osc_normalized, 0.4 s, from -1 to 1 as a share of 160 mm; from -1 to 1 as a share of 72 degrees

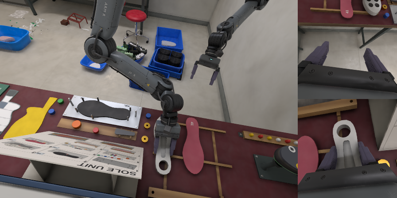R 454 -315 34, 53 -40 -75, -60 -80 0, 56. L 268 51 112, 43 -54 -72, -78 -62 0, 94. Base. Camera 539 -516 646, -45 38 -81, 53 84 10

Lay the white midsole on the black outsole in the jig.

[-0.008, -0.004, 0.176, 0.000, 0.000, 0.003, 0.02, 0.000, 0.000, 0.000, 0.000, 0.000, 0.000, -1.00, 0.000, 0.000, 0.000]
